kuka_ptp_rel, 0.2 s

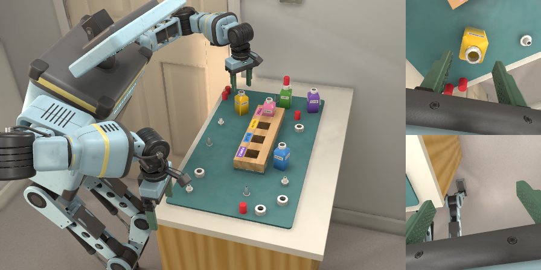R joints 7 126 24 129 116 -68 49, 385 -314 181, 0 0 -100, 0 -100 0, 110. L joints 114 74 -78 112 91 -97 -7, 447 401 133, 0 0 -100, -70 -71 0, 55. Torso joints 379. Base. Camera 775 -1111 1074, -25 76 -60, 96 27 -6

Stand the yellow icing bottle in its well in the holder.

L: PTP_REL {A1 -2.55, A2 -0.20, A3 -0.97, A4 0.07, A5 -2.08, A6 2.43, A7 -0.25}
